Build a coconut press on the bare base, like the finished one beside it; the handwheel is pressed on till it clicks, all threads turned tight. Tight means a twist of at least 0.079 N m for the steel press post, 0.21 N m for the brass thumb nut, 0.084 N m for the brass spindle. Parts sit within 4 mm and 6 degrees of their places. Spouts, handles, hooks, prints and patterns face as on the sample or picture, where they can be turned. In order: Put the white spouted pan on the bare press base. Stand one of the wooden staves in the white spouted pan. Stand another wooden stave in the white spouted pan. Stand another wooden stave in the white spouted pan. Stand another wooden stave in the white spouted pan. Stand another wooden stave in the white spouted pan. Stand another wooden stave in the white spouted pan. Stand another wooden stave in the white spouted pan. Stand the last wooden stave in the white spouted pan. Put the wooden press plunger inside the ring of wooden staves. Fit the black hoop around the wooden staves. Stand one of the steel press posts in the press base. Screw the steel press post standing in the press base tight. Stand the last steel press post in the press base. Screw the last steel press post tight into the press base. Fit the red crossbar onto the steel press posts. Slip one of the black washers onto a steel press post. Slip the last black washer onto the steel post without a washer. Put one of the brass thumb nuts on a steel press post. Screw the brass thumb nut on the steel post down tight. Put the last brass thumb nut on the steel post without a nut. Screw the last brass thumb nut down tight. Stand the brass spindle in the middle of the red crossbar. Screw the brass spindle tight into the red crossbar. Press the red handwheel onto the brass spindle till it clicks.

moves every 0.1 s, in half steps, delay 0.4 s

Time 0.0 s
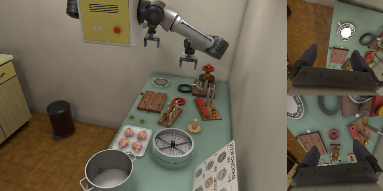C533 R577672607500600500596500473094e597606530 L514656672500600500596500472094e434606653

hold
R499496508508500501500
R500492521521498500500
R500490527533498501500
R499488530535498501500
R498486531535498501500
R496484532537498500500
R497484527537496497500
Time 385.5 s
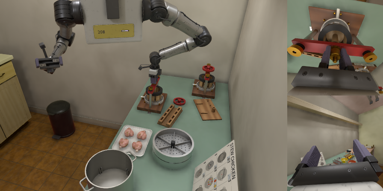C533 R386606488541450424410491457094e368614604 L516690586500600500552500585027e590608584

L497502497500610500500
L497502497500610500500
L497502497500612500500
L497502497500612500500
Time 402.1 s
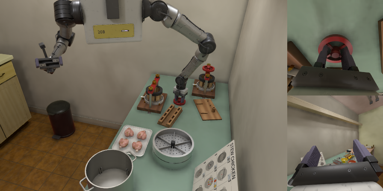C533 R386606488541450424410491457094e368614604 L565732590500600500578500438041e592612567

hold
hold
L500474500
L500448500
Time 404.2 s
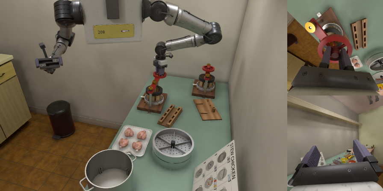C533 R386606488541450424410491457094e368614604 L521673586500600500545500410026e598602569

hold
hold
hold
L501500502
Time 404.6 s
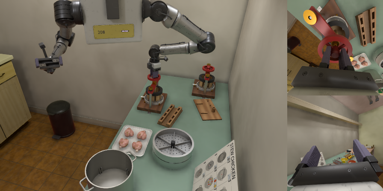C533 R386606488541450424410491457094e368614604 L516679586500600500541500409026e593611568

L501506502
L501510502
L500510500
L500510500
L500510500
L500510500
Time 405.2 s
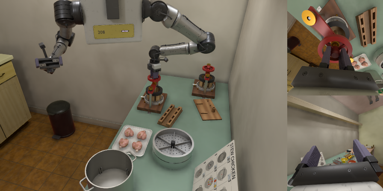C533 R386606488541450424410491457094e368614604 L516680586500600500541500409026e593612568

L499510498
L499510498
hold
L499502498
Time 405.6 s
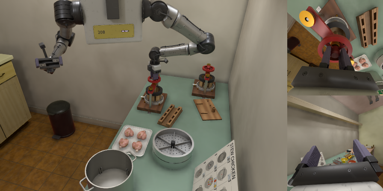C533 R386606488541450424410491457094e368614604 L516682586500600500541500409026e592612568

L499502498
hold
hold
L499508498
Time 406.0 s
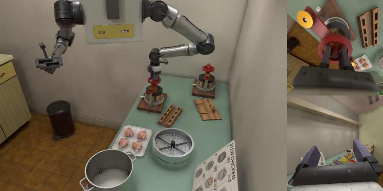C533 R386606488541450424410491457094e368614604 L516684586500600501541500409026e592613568

L499512498
L499518498
L499524498
L499526498
L499528498
hold
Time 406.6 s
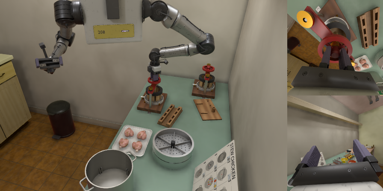C533 R386606488541450424410491457094e368614604 L516684586500600500541500409026e592613568

hold
L499528498
hold
hold
L497504500
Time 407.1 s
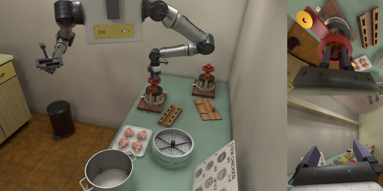C533 R386606488541450424410491457094e368614604 L517684586500600500541500409026e592613568

L499508498
L499500498
L499494498
L499492498
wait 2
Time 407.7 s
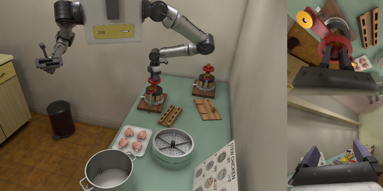C533 R386606488541450424410491457094e368614604 L517684586500600500541500409026e592613568

L500498500
hold
hold
hold
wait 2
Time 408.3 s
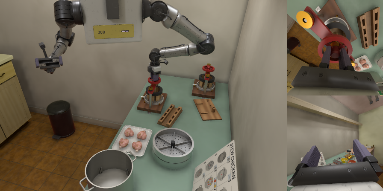C533 R386606488541450424410491457094e368614604 L517684586500600500541500409026e592613568

hold
hold
L500500500500500500510
L500500500500500500509
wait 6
L500476500500500500525
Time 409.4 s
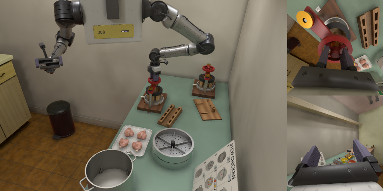C533 R386606488541450424410491457094e368614604 L517684586500600500541500409035e592613568

L500450506
L500440534
L500444564
L501460587
L504480592
L502502578
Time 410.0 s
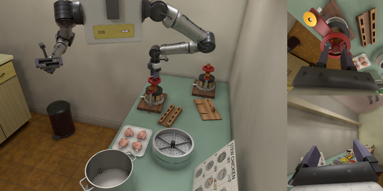C533 R386606488541450424410491457094e368614604 L517675589500600501541500409045e593609570

L500516555
L501514528
L502504509500500500500
hold
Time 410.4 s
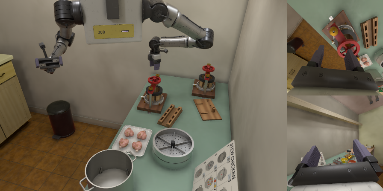C533 R386606488541451424410491457094e368614604 L517670608500600500541500409060e592608579

hold
hold
hold
hold
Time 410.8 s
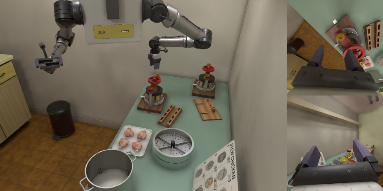C533 R386606488541450424410491457094e368614604 L517672611500600500541500409060e591609580

hold
hold
hold
hold
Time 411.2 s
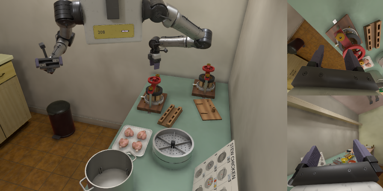C533 R386606488541450424410491457094e368614604 L517672611500600500541500409060e591609580

hold
hold
hold
hold
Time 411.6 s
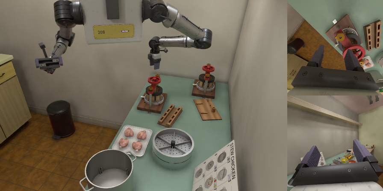C533 R386606488541450424410491457094e368614604 L517672611500600500541500409060e591609580

done
